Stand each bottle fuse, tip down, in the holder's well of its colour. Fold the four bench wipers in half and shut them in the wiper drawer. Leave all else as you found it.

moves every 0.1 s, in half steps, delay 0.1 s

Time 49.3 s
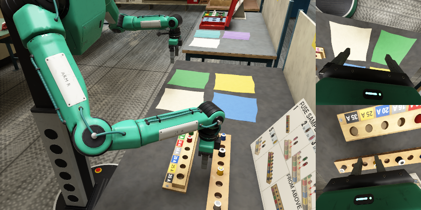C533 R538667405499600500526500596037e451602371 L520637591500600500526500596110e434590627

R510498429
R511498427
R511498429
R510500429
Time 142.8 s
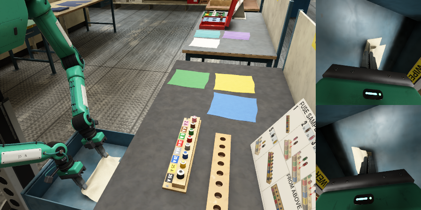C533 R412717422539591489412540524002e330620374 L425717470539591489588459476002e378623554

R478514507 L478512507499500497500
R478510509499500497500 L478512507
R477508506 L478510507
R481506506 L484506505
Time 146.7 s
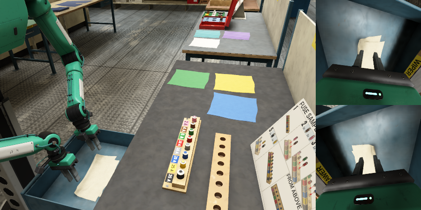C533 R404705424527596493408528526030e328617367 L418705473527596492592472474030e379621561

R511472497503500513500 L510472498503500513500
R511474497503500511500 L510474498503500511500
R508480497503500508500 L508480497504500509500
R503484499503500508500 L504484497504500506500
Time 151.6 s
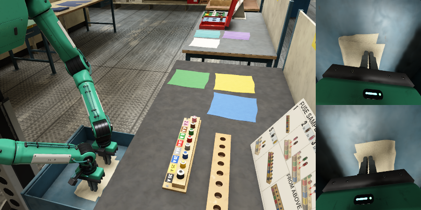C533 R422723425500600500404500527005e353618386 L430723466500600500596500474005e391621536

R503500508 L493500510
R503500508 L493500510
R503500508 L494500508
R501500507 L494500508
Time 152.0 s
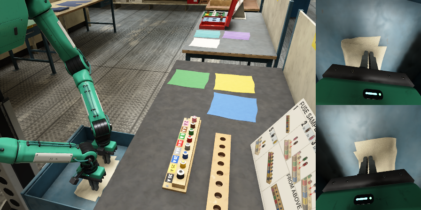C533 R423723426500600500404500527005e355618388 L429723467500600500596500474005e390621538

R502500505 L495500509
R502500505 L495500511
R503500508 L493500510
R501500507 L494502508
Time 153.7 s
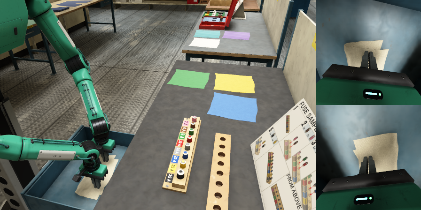C533 R424724429500600500404500527004e356618390 L426724471500600500596500473003e389622542

R498472499 L502474501
R496466500 L504472500500502500500
R495462497500498500500 L513478500501502498500
R494462495 L522486500
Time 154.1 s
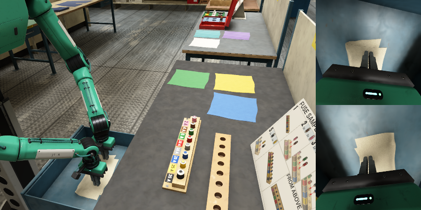C533 R424718429500600500404500527004e354618385 L428719471500600500596500473003e390621544

R489462490 L530492502499500497500
R482464486 L537496503498500495500
R479466485 L539498502
R479468485 L538498501499500497500
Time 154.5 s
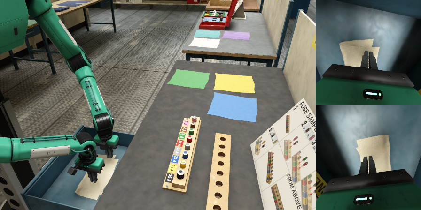C533 R421710427500600500404500527004e350617379 L435718472503600499596497473003e393620543

R480468483 L536502500499500497500
R480468483 L531506500498500495500
R480470485 L520512501
R482474486 L506518501
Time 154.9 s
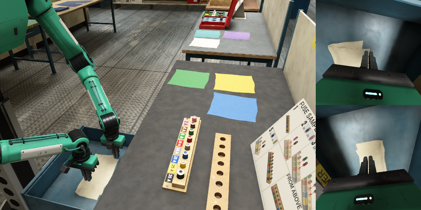C533 R417703423500600500404500527004e346615372 L442719472505600499596495473003e396619541

R487480491 L500518500
R490484493 L499516502
hold
R496496500
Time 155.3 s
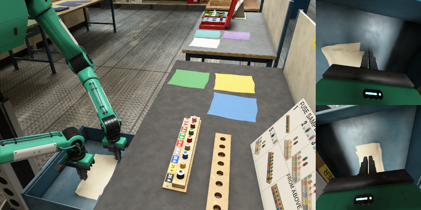C533 R415699421500600500404500527004e344615369 L443723472505600499596494473003e396619539

L498498499
hold
hold
L499500502
L499502502
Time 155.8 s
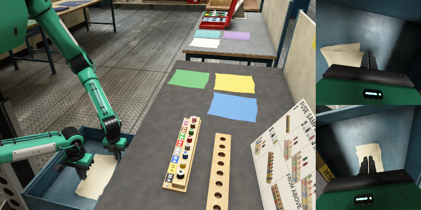C533 R415699421500600500404500527004e344615369 L443723472505600499596494473003e395619538

L498504499
L498504499
hold
L499502502
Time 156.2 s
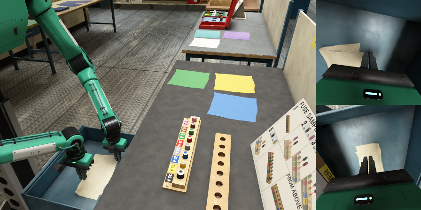C533 R415699421500600500404500527004e344615369 L443724472505600499596494473003e395619538

L499504502
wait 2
L499502502
L497502505
L495502509
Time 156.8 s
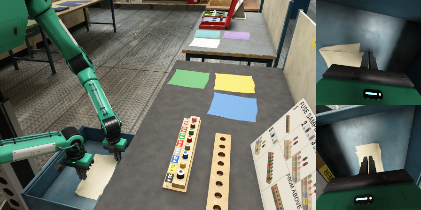C533 R415699421500600500404500527004e344615369 L443724472505600499596495473003e395619538

L496502512
L496504512
L494504512
L494504512
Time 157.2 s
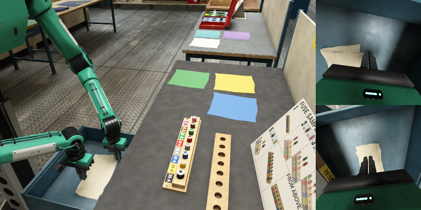C533 R415699421500600500404500527004e344615369 L442724473505600498596494473003e395619539

L494504512
L495504513
L494504515
L494504515
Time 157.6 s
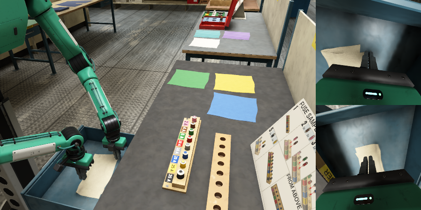C533 R415699421500600500404500527004e344615369 L442724475505600498596494473003e394619541

L494504512
L494504512
L494504512
L495504513
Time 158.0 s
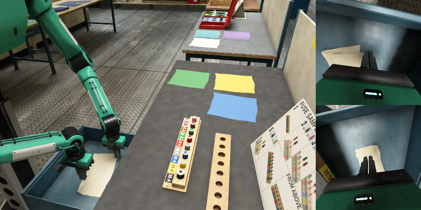C533 R415699421500600500404500527004e344615369 L441724477505600498596494473003e394619543

L495504513
L495504513
L495504511
hold
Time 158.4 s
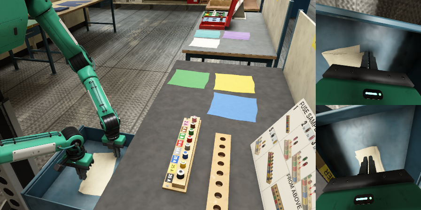C533 R415699421500600500404500527004e344615369 L440724479505600498596494473003e393619545

hold
hold
R508504502497500496500
R519510503497500492500
R529516504497500489500
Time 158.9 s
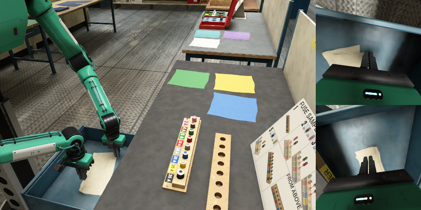C533 R416700421502600499404502527004e344615370 L440724479506600498596494473003e393619545

R536520505496500487500
R539522507495500484500
R542522506496500482500
R544522507494500481500
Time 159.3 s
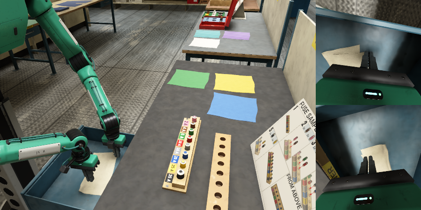C533 R424705422512599496404512526004e347616375 L440724479505600498596494473003e393619545

R542524506494500481500
R539524507494500481500
R538526504496500482500
R529530504497500487500
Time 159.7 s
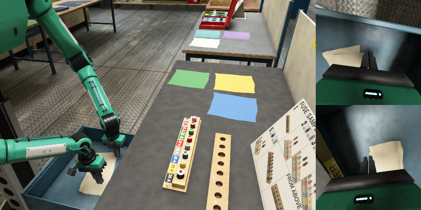C533 R433711424525597492407526526004e350618381 L440724479505600498596494473003e393619545

R517534502497500492500
R508536502
R502534501
R500526500
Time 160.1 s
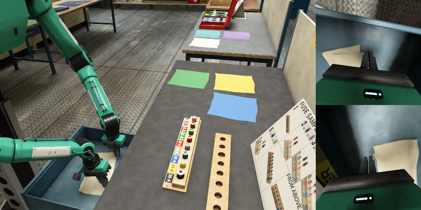C533 R437718424530595491408531525004e353618387 L440724479505600498596494473003e393619545

R498518499
R497510501
hold
hold
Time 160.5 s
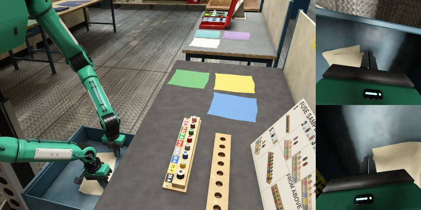C533 R437722424530595491408531525004e353619389 L440724479505600498596494473003e393619545

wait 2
R500500500
hold
R500500500
R498502499
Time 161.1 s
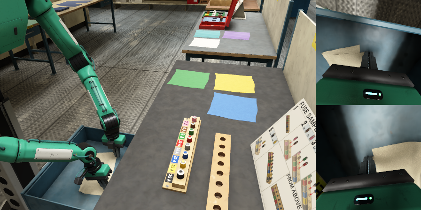C533 R437722424530595491408531525004e354619389 L440724479505600498596494473003e393619545

hold
R497502501
R499502502
R499502502
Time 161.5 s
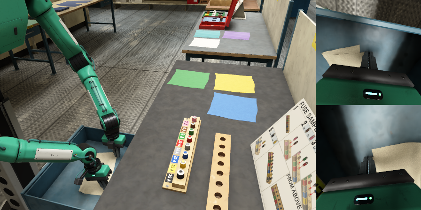C533 R437723424530595491408531525004e354619389 L440724479505600498596494473003e393619545

R500502500
R498502499
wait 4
L497504505
L496504507
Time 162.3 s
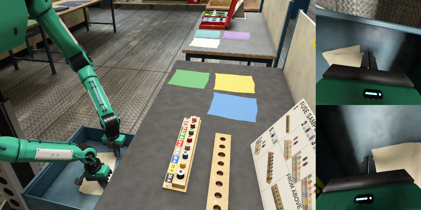C533 R437723424530595491408531525004e354619390 L440724479505600498596494473003e393619545

L497504510
L497504510
R498500499 L497504510
L496504512
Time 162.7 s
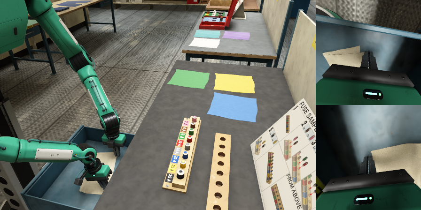C533 R437723424530595491408531525004e354619389 L440724481505600498596494473003e393619546

L498504513
R497502501 L498504513
L498504513
L499504511
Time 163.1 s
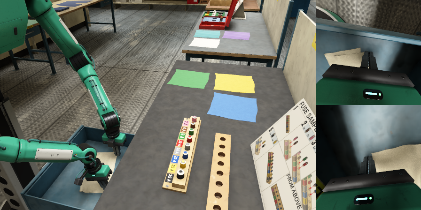C533 R437723424530595491408531525004e354619390 L440724482505600498596494473003e393619548

L499504511
L499504511
R498500499 L498504513
L496504512
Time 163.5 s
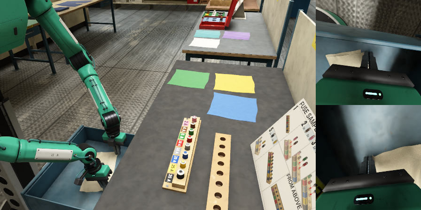C533 R437723424530595491408531525004e354619390 L440724484505600498596494473003e393619549

L497504510
L499504511
L499504511
hold
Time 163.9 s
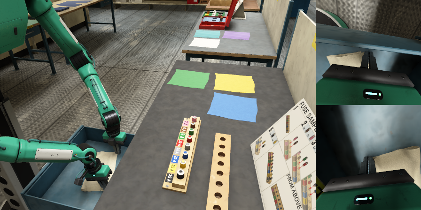C533 R437723424530595491408531525004e354619389 L440724485505600498596494473003e393619550

hold
hold
R497488501 L497490505
R496474500500502500500 L497474505502500501500
R496458500 L498458499
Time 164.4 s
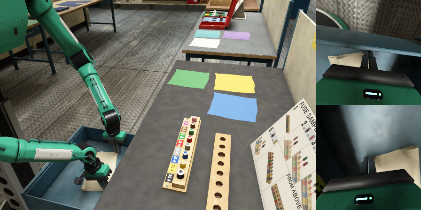C533 R437721424530595491408531526004e353619388 L440722486505600499596495473003e393618552

R491450500502500501512 L496446495500500500512
R487444500503500504500 L492440494502500501500
R483442498503500508511 L490438488501498503520
R482440495502500510500 L490438484501498503500
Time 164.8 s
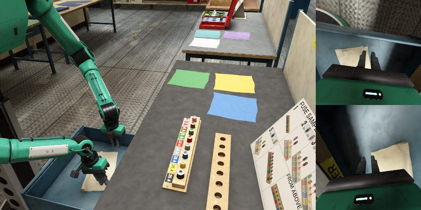C533 R434709424527596492408528526026e349618380 L439710484504600499596496473027e393617557

R482440495502500510511 L490438484501500503512
R479440496503500511500 L489436481501500503500
R479440496503500511511 L488436480501500503511
R480440494504500509500 L489438483501500503500
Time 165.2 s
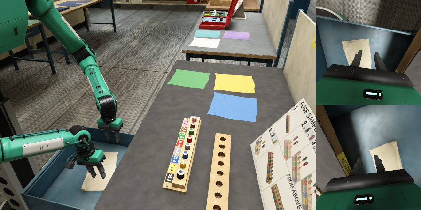C533 R430697423519598494406520527048e348615373 L437696480502600500596498473050e395615559

R480440494503500508508 L491438482501500503506
R485440494502500510500 L497438480501500503500
R489440495503500511500 L500440478501500503500
R496440494503500511500 L506442479
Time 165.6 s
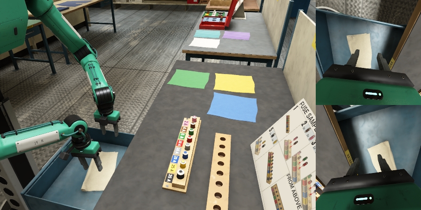C533 R427684422513599497405513527056e347613368 L436683476500600500596500473056e397614559

R500442491502500510500 L514442478
R505440489502500510500 L519440476
R505440489503500511500 L519442476
R505444491503500511500 L515448479
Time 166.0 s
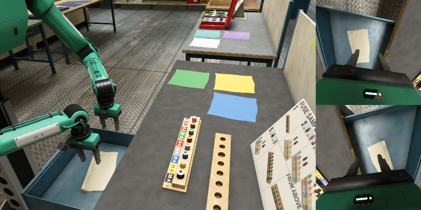C533 R428671419505600499404506527056e351610365 L440671471500600500596500473056e402613555

R505452491503500508500 L512456481
R503462495502500505500 L510464485
R502472496500500504500 L507472490
R499486497 L503484495
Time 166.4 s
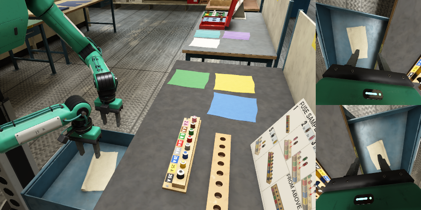C533 R429663418500600500404500528056e354608363 L443663467500600500596500473056e406611552

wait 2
R497498501
hold
B501503500
B502507500
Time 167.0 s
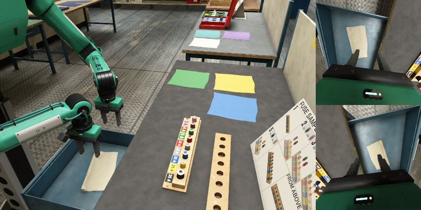C533 R430662418500600500404500528056e354608363 L443662467500600500596500473056e406611552

B503513500
B505518501
B506524501
B507529501
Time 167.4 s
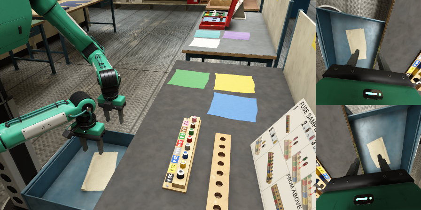C533 R434662425500600500404500527056e359608370 L447663474500600500596500474056e410611559

B509534501
L498498504 B510538501
B511543501
B512547501
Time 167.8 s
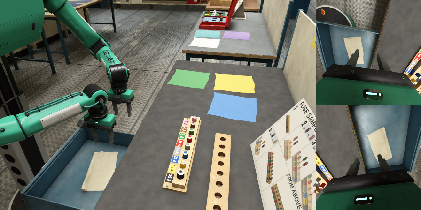C533 R442662439500600500404500527056e367608384 L456663488500600500597500474056e418611574

B513551502
B514555502
B515559502
B516562502
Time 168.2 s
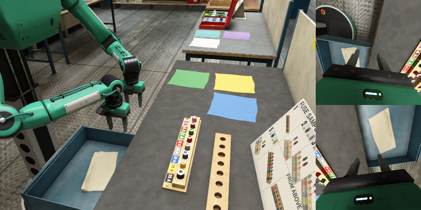C533 R455662460500600500404500527056e380608405 L468662510500600500597500474056e430611595

B517564502
B518566502
B518569502
B518571502
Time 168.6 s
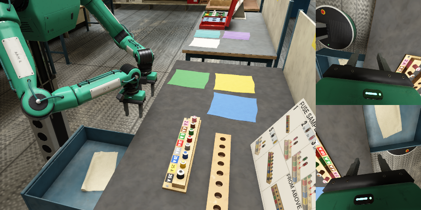C533 R471662486500600500403500526056e396608431 L483663536500600500597500475056e445611620

B518572502
B518572503
B519573503
B519573502
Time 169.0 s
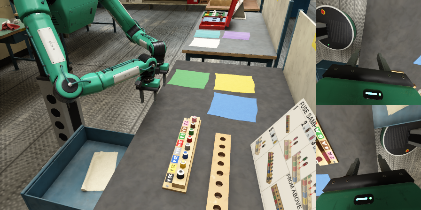C533 R487662515500600500403500525056e413608459 L500663565500600500597500476056e461611649

B519572502
B518572502
B518571502
B518569502
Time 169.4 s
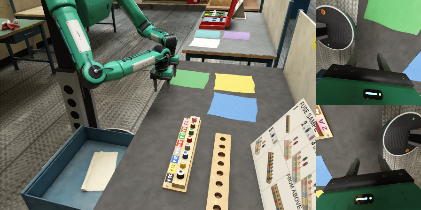C533 R503662544500600500403500525056e430608487 L516663593500600500597500476056e476611677

B517567503
B517565502
B516562502
B515559502
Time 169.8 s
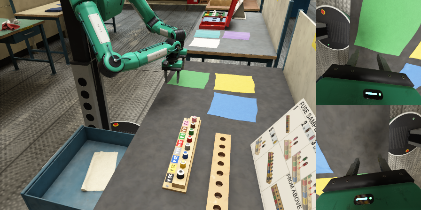C533 R518662570500600500403500524056e445608512 L530663619500600500597500477056e490611703

B514556502
B514552501
B513548501
R499500497502500501500 B511544502
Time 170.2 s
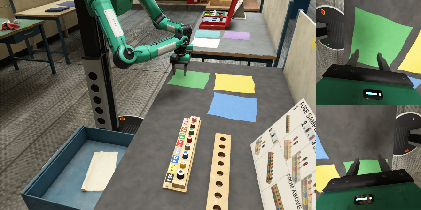C533 R530662591500600500403500524056e457608533 L542663641500600500597500477056e501611724

B510539502
B509535501
B508530500
R496498498 B506525501
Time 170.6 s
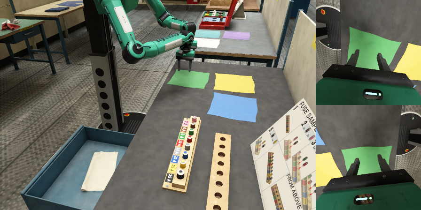C533 R538662605499600500403499523056e465608547 L549663655500600500597500478056e509611738

B505519501
B504514500
B502509500
hold
